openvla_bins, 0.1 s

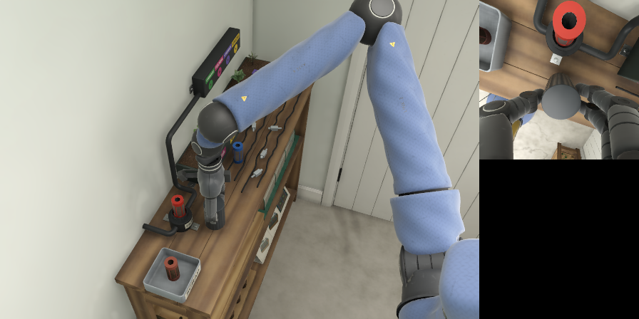R -70 135 1241, 2 68 73, 5 -73 68, 47, tips 0 -34 176, 15 36 178, -15 35 178. Base. Camera 1081, -1 -68 -73

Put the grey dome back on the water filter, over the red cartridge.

128 117 117 129 127 127 54 128 128 128 128 128 128 128 128 128 128 128 128
